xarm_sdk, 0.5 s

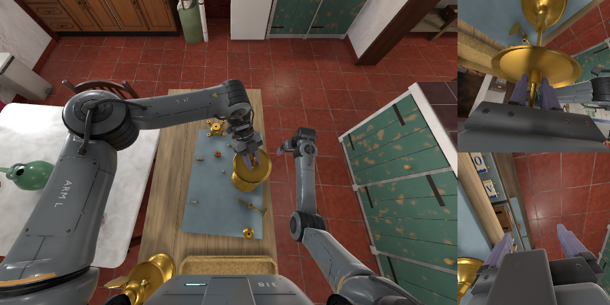R 523 -331 56, 0 0 -100, 0 -100 0, 94. L 387 -94 293, -55 -32 -77, 50 -87 0, 27. Base. Head 0 69. Camera 216 0 853, 36 0 -93, 0 -100 0
right.set_servo_cartesian([522.9, -330.8, 56.1, 180.0, 0.0, 0.0])
right.set_gripper_position(850)
left.set_servo_cartesian([387.4, -94.3, 293.3, -179.9, 39.7, 30.0])
left.set_gripper_position(246)
base.move(0.0, 0.0, 0.0)
head.move(-0.1, 68.7)

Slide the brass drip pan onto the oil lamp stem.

right.set_servo_cartesian([523.2, -330.9, 56.2, 180.0, 0.0, 0.0])
left.set_servo_cartesian([388.3, -94.0, 191.9, -180.0, 39.6, 30.0])
left.set_gripper_position(3)
head.move(0.1, 68.6)
